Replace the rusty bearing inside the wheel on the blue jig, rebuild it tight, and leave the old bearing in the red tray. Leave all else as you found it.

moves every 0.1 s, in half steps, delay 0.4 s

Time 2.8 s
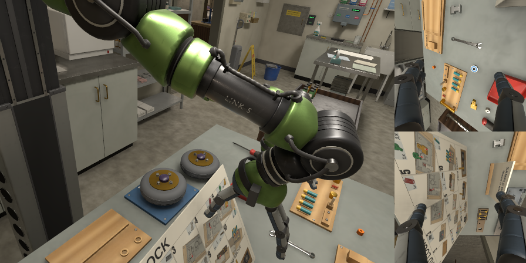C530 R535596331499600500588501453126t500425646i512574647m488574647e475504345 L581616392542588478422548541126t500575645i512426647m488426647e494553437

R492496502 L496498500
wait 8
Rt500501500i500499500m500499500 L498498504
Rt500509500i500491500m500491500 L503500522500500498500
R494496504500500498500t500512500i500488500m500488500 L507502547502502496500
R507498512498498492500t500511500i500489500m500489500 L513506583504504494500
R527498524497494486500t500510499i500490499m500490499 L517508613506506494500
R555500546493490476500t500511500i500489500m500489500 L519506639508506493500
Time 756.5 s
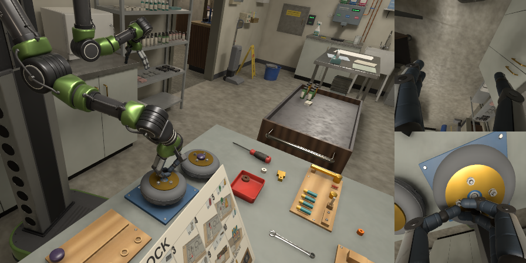C530 R493642420500600500426500433000t500492629i512510631m488502629e399567432 L424612626507599512408501540126t500575645i512426647m488426647e382577549

R499498496500500500500t500499500i500501500m500501500
Rt500498500i500502500m500503500
Rt500496500i500504500m500504500
Rt500495500i500505500m500505500
Rt500490500i500507500m500513501
Rt500493501i500504500m500515502
R496500499m500516503
Rm500512503
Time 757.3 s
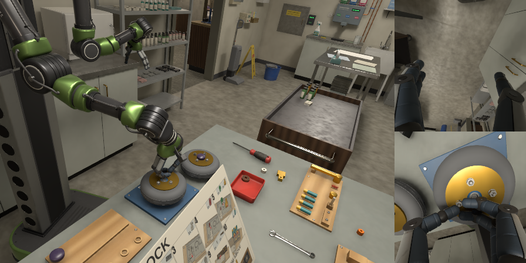C530 R493642420500600500425500433001t500490629i512512631m488504628e399568432 L424612626507599512408501540126t500575645i512426647m488426647e382577549

Rm500509502
R496500499
R496496499m500505502
R494492498m500503503
R494486500
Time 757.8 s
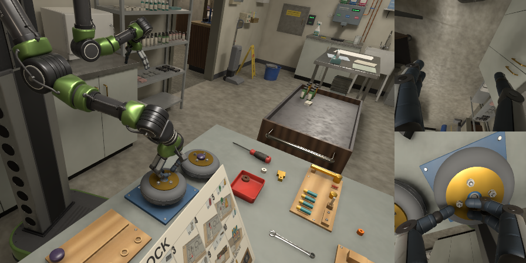C530 R493641420500600500425500433018t500482630i512517631m488519630e399567432 L424612626507599512408501540126t500575645i512426647m488426647e382577548

R496482501m500499502
R498480499m500497500
R500484500m500495499
Rm500495498
hold
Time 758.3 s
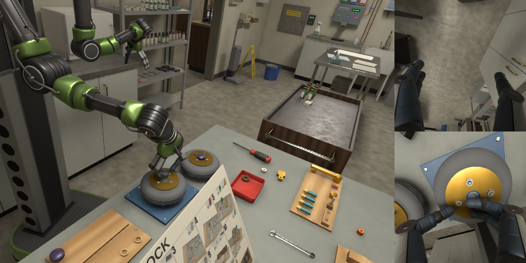C530 R493640420500600500426500433021t500482630i512517631m488523632e398568432 L424612626507599512408501540126t500575645i512426647m488426647e382577548

hold
hold
hold
R494482498500504500500t500492500i500508500m500508500
R490466493500508500500t500488500i500512500m500512500
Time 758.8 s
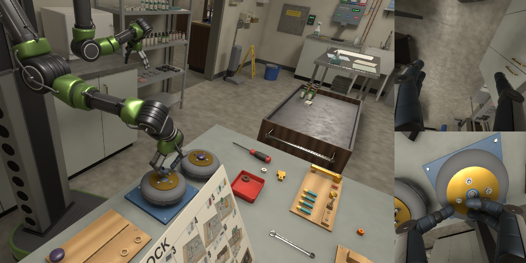C530 R493638420500600500425500433018t500482630i512517631m488517631e398568432 L424612626507599512408501540126t500575645i512426647m488426647e382577548

R470458469500512500500
R447462443500516500500m500506500
R422476416500520500500
R408488401500520500500
R402496393500520500500
R400498392499520502500
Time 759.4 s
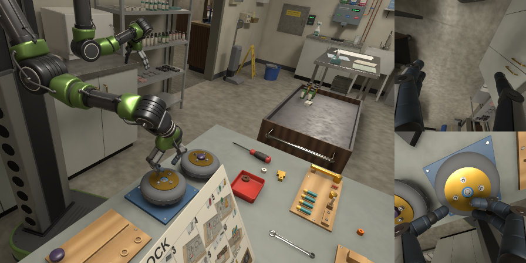C530 R491633417500600500422500437039t500471630i512527631m488528631e396569432 L424612626507599512408501540126t500575645i512426647m488426647e382577548

R400500392499520502500
R400500392499520502500
R398500392499520502500
R400498392498520499500
R398500392498520499500
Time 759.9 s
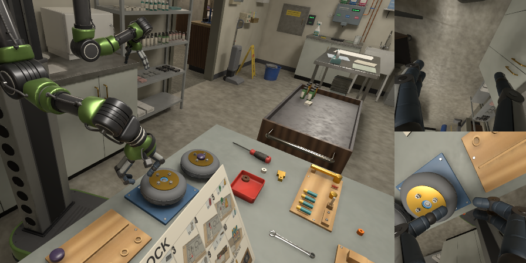C530 R471630396500600500414500449041t500470630i512529631m488529631e382573430 L424612625507599512408501540126t500575645i512426647m488426647e382577548

R400498392498520499500
R400498392499520502500
R402506395499522502500
R413532405499522502500
R428562422499520502500
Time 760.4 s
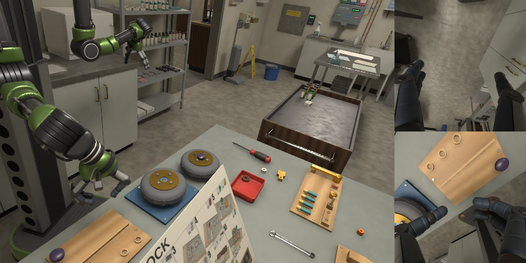C530 R450631372501600500407501463041t500470630i512529631m488529631e374575428 L424612626507599512408501540126t500575645i512426647m488426647e382577549

R453582451499520502500
R476582477497520501500
R492566493498518499500
R497548501498514499500
R499528502
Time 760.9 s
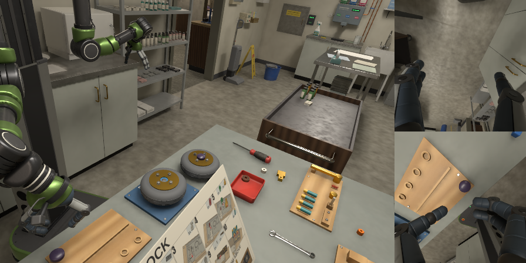C530 R432637352500600501403500477041t500470630i512529631m488529631e371574422 L424612625507599512408501540126t500575645i512426647m488426647e382577549

hold
hold
hold
hold
R497498501
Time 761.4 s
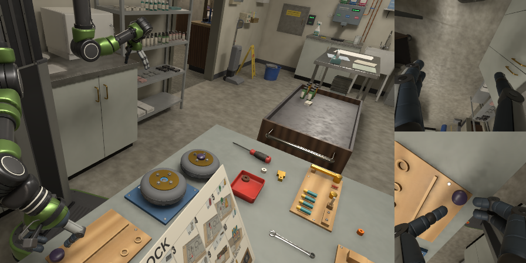C530 R430649350500600500401500488041t500470630i512529631m488529631e371574421 L424612625507599512408501540126t500575645i512426647m488426647e382577549

R497500501
R497508501
R497518501
R499528504
R499534504
R499532504
R497526501
R497516501
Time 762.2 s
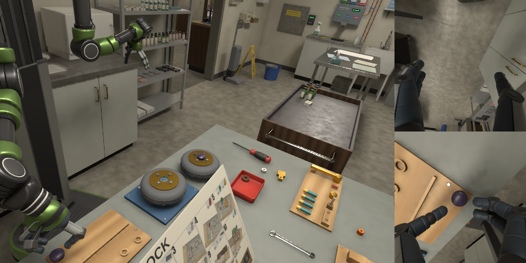C530 R430651350500600500401500488041t500470630i512529631m488529631e371574421 L424612625507599512408501540126t500575645i512426647m488426647e382577549

R497512501
hold
hold
hold
hold
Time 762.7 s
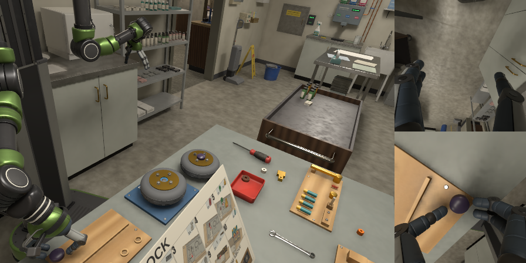C530 R430657351500600500401500488041t500470630i512529631m488529631e372573419 L424612625507599512408501540126t500575645i512426647m488426647e382577549

hold
R499498502
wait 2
Rt500509500i500491500m500491500
Rt500512500i500488500m500488500
Rt500512500i500488500m500488500
Rt500501499i500500499m500500499
Rt500502497i500498497m500502499
Rt500504495i500495496m500501498
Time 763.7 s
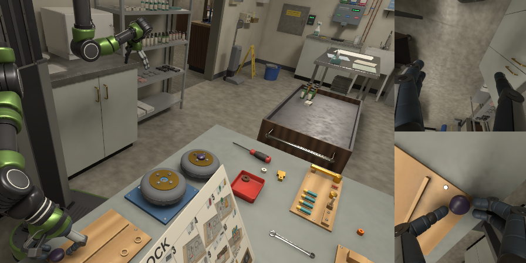C530 R430658351500600500401500488034t500474630i512525631m488525631e372573419 L424612625507599512408501540126t500575645i512426647m488426647e382577549

Rt500506496m500498498
Rt500506498i500493498m500496499
R500494500
R499490502
R499484502i500491497
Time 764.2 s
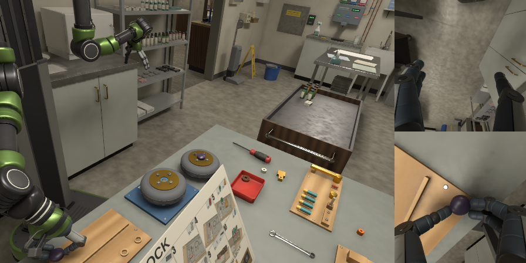C530 R430658351500600500401500488026t500478628i512523631m488520629e372573419 L424612625507599512408501540126t500575645i512426647m488426647e382577549

R497480501t500505498m500498500
R497474501
R497466501
R497460501
R497456501
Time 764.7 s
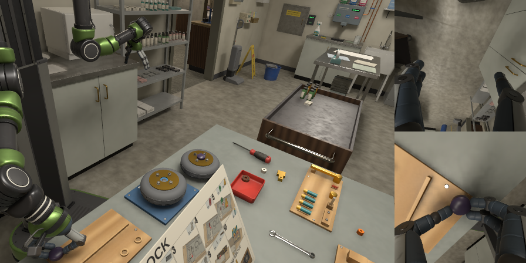C530 R431656351500600500401500488023t500479629i512523631m488517629e372573420 L424612625507599512408501540126t500575645i512426647m488426647e382577549

R498462499
R498476499
hold
hold
R499498502
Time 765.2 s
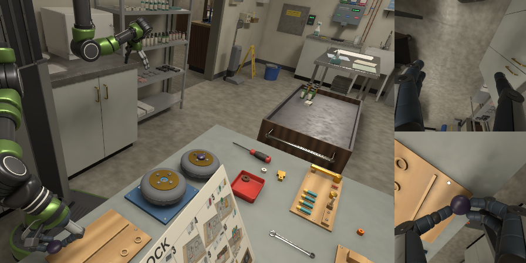C530 R430649351500600500401500488023t500479629i512523631m488516629e371574422 L424612625507599512408501540126t500575645i512426647m488426647e382577549

hold
R499496502500498500500
R497482501500494500500
R499462502500486500500
R508434509500476500500
R520418523500466500500
R544428552500462500500m500498498
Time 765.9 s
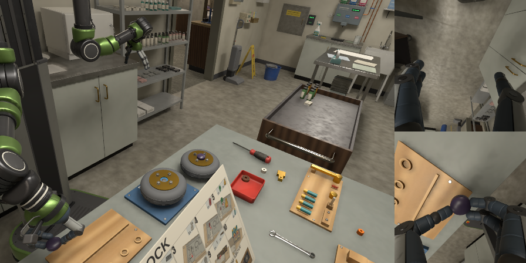C530 R430647351500600500401500488023t500479629i512523631m488516629e370574422 L424612625507599512408501540126t500575645i512426647m488426647e382577549

R567452578500460500500
R586480599500460500500
R592492607500460500500t500505499m500500501
R593500610502460501500
R593500608502458501500
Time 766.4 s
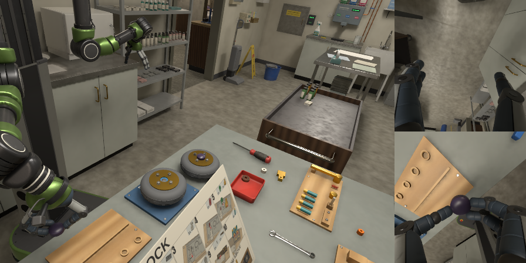C530 R434634354500600500405500470023t500479629i512523631m488516629e371574422 L424612625507599512408501540126t500575645i512426647m488426647e382577549

R594500606503458499500i500491497m500499500
R594500606501460498500
R593500608501460498500
R593500608501460498500
R593500608503460499500
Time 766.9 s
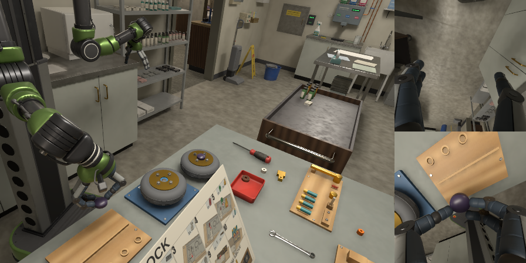C530 R453632376499600499418499443022t500480629i512522631m488516629e376574426 L424612626507599512408501540126t500575645i512426647m488426647e382577549

R590500605503460499500
R576500590503460499500
R560498570501460498500
R540498546501466498500
R526498531500474500500
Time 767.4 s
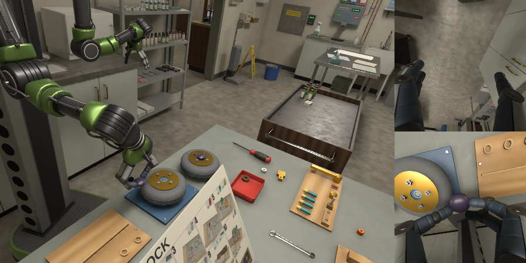C530 R474632399500600499439499421021t500479629i512522631m488515629e387571427 L424612626507599512408501540126t500575645i512426647m488426647e382577549

R513498517
hold
R499498502501498498500
Rt500506498i500490496
hold
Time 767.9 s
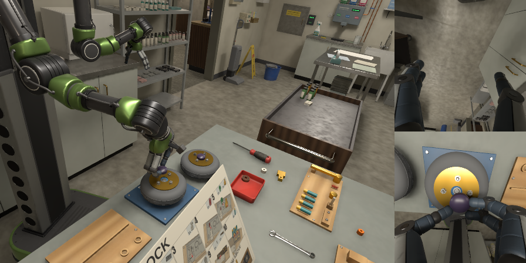C530 R487633414500600499462499408021t500479629i512522631m488515629e399567428 L424612626507599512408501540126t500575645i512426647m488426647e382577548

hold
hold
hold
R499498497
hold
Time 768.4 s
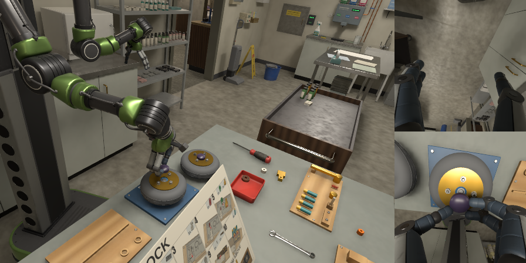C530 R488633415500600500465500406021t500480630i512522631m488515629e400566428 L424612626507599512408501540126t500575645i512426647m488426647e382577548

hold
R496500499
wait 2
R498506499
R501514498
R503526497
R504534495
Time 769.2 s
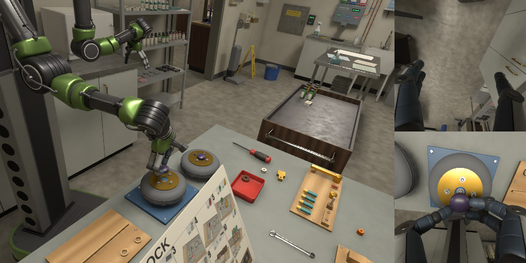C530 R487633415500600500465500406021t500480630i512522631m488515629e400566428 L424612626507599512408501540126t500575645i512426647m488426647e382577548

R503534497
R501530496500500500500
R501520498
R498514499
R497508501
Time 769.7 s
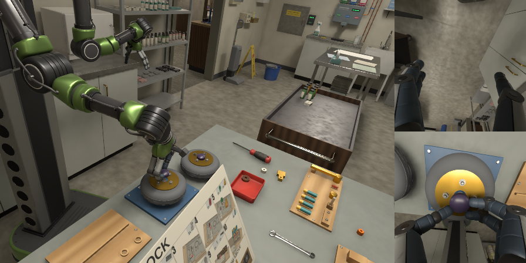C530 R488638414500600500465500406021t500480630i512522631m488515629e402565427 L424612626507599512408501540126t500575645i512426647m488426647e382577548

R497506501
R498504499
hold
hold
Rt500503499i500495499
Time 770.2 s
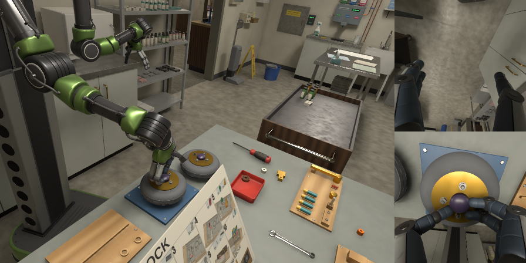C530 R489641414500600500465500406021t500480630i512522631m488515629e404564427 L424612626507599512408501540126t500575645i512426647m488426647e382577548

Rt500501500i500499500
Rt500498500i500501500m500502500
Rt500497500i500503500m500503500
Rt500496499i500504500m500505500
Rt500492500i500509501m500511501
Rt500491499i500510500m500511501
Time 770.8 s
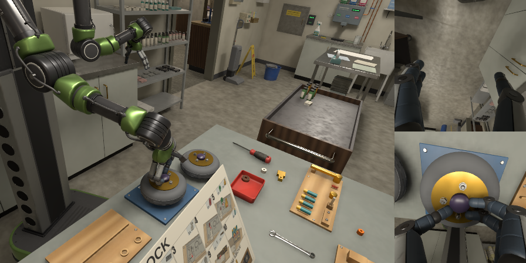C530 R489642414500600499465500406022t500479630i512522631m488515629e404564427 L424612626507599512408501540126t500575645i512426647m488426647e382577549

Rt500494500i500511501m500509501
Rt500497500i500509501m500505501
Rt500501500i500507501m500503501
hold
Ri500502501
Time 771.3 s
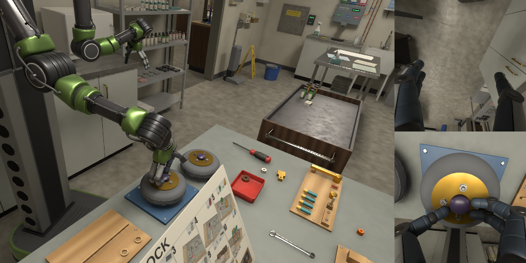C530 R489642414500600500465500406037t500471630i512527630m488524630e404564426 L424612626507599512408501540126t500575645i512426647m488426647e382577549

Ri500500501
hold
Ri500499501
Ri500498501
R498498499t500495503i500503507m500505503
R498488499t500490510i500509515m500510510
R497478501t500491509i500510515m500509508
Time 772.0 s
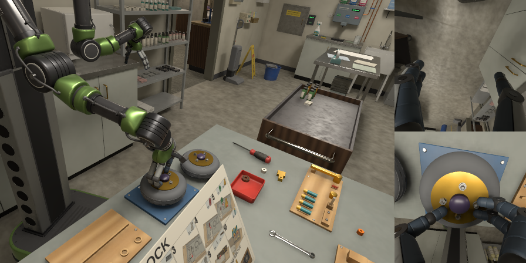C530 R489642414500600500465500406045t500470629i512535630m488529631e404564426 L424612626507599512408501540126t500575645i512426647m488426647e382577548

R498468499m500506506
R495464496i500509506
R495464482i500503501
R493470468i500496495
R491482457i500494494
R489492455
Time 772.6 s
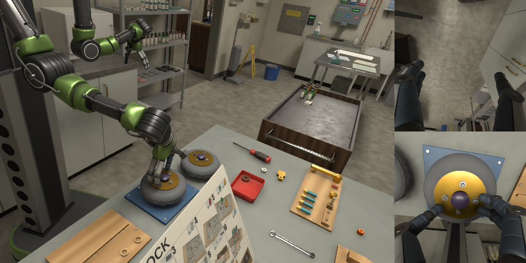C530 R488638414500600499465499406064t500460639i512543646m488539640e403564427 L424612626507599512408501540126t500575645i512426647m488426647e382577549

R490498459
R493500470i500500499
R495500482
hold
hold
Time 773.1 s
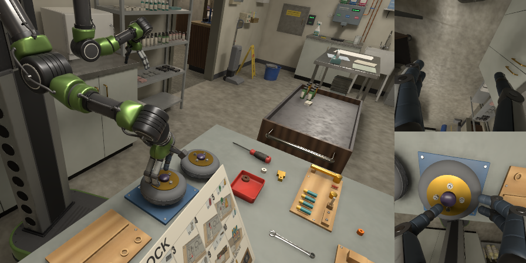C530 R487633407500600500465500406062t500460639i512539641m488540640e402564425 L424612626507599512408501540126t500575645i512426647m488426647e382577548

hold
hold
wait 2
R499498502
hold
hold
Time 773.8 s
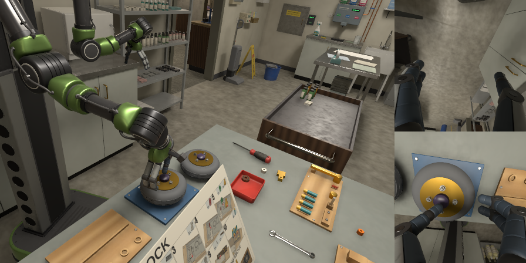C530 R487634404500600500465500406062t500460639i512539640m488540640e403563423 L424612626507599512408501540126t500575645i512426647m488426647e382577548

hold
R496504499
R496510499
R496512499
R498512499
R498510499
R498510499
R496514501
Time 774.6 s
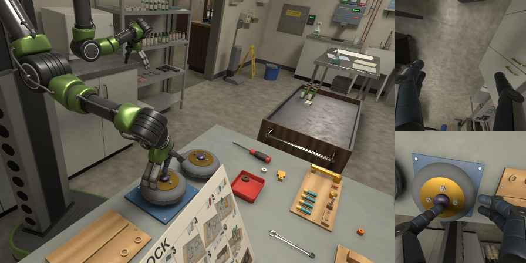C530 R487634404500600500465500406062t500460639i512539640m488540640e403563423 L424612626507599512408501540126t500575645i512426647m488426647e382577548

R496516501
R496520499t500499501
R496524499
R496528499
R496530499t500498502
